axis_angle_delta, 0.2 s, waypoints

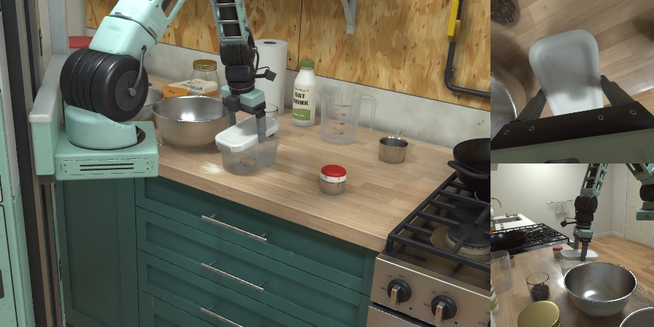R 561 267 99, 16 11 -98, 56 -83 0, 97. Camera 261 -1291 684, 17 90 -39, 98 -17 4

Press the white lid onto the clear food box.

position: 0.6 0.4 -1.5; rotation: 0.10 0.48 -0.87 1.1; gripper: 8.7
